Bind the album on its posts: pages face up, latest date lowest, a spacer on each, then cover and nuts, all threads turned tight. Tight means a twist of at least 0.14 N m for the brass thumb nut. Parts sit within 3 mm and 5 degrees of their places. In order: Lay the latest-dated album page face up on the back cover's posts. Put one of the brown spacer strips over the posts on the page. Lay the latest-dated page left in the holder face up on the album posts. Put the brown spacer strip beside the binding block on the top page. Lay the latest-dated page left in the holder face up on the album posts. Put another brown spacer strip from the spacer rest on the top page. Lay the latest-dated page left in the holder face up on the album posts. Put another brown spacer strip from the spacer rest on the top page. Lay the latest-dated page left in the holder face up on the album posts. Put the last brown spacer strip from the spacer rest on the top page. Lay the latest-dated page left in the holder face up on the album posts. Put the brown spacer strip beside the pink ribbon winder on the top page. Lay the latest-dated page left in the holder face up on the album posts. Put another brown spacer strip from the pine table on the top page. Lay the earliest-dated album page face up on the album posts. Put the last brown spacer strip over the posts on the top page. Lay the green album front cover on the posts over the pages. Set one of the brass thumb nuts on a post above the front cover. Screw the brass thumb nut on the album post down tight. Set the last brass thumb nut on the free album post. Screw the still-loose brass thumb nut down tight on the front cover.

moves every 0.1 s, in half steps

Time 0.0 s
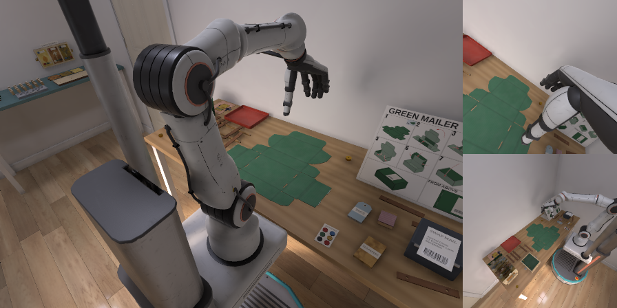C538 R552609456500600500567500574136t521485675i530648677m506649678r482650673l460647646e476537342

hold
B499503500
B497510500
B495520500
R496498500 B492530500
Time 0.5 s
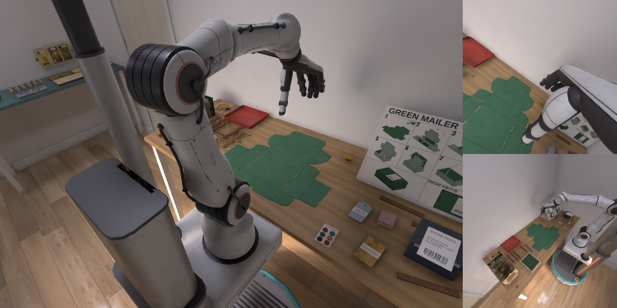C538 R547609459500600500567500574136t521485675i530648677m506649678r482650673l460647646e472537344

B490539500
B488547500
R498500500 B486554500
B484559500
B484562500
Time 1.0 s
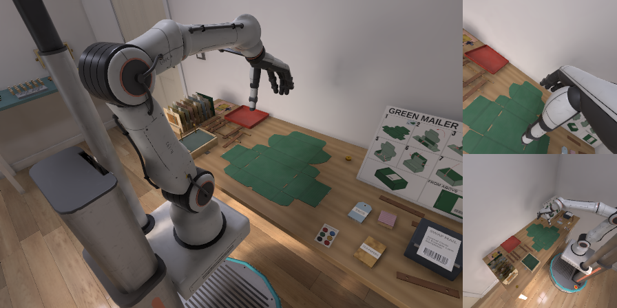C538 R521609473500600500567500574136t521485675i530648677m506649678r482650673l460647646e448537357

B483564500
B483565500
B483564500
B484562500
B485558500
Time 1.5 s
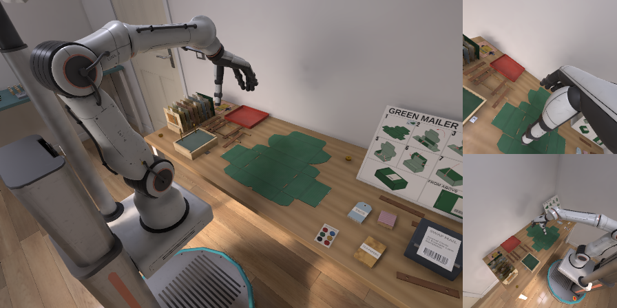C538 R489609489500600500567500574136t521485675i530648677m506649678r482650673l460647646e416537374

B487551500
B488544500
B490536500
B493527500
B496518500
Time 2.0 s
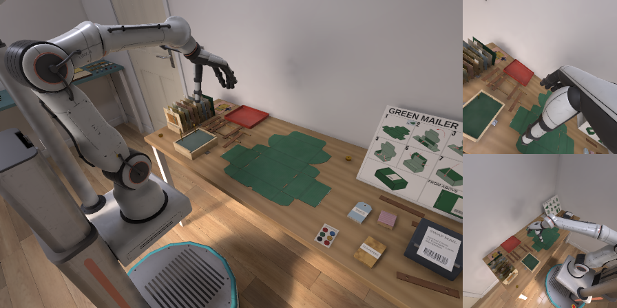C538 R471609499500600500567500574136t521485675i530648677m506649678r482650673l460647646e395537384

hold
hold
hold
hold
hold
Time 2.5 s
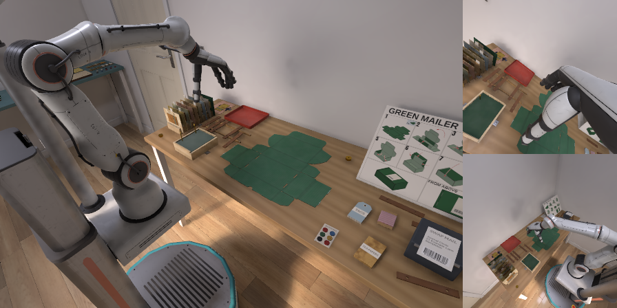C538 R471609499500600500567500574136t521485675i530648677m506649678r482650673l460647646e394537385

hold
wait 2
Ri499500500m500493500r500499500
Ri496500500m500459494r500474501l501492504
Ri493500500m501425465r501432485l504456508
Ri493500499m503428440r503413443l509416484
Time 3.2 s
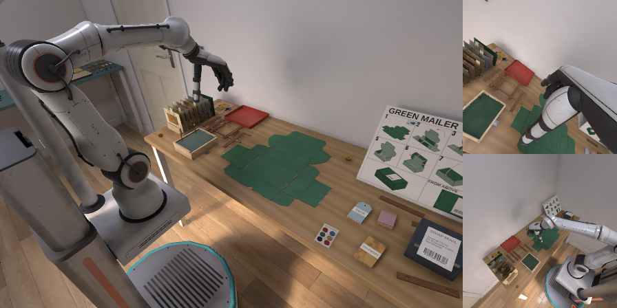C538 R470609500500600500567500574112t521485675i524648677m505586657r483598666l462616655e394537385

Rm504459438r503441428l509420443
Rr502478442l506460436
Rm500497486l501494461
Rm500499496r501500492l500502485
R500500500t500502500i500499500r500500497l501500494
